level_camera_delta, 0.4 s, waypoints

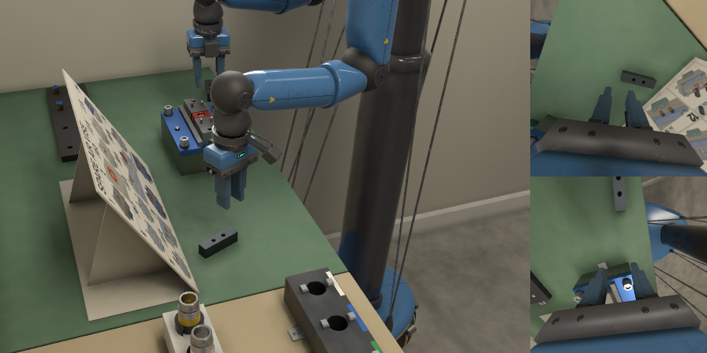R -106 737 1444, 1 100 -1, 97 -1 25, 43. L -35 760 1006, 0 100 0, -69 0 -73, 27. Base. Camera 1711, 2 58 82, 100 -4 0

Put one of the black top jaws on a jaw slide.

R493562637501510501500 L500500500 B500500500
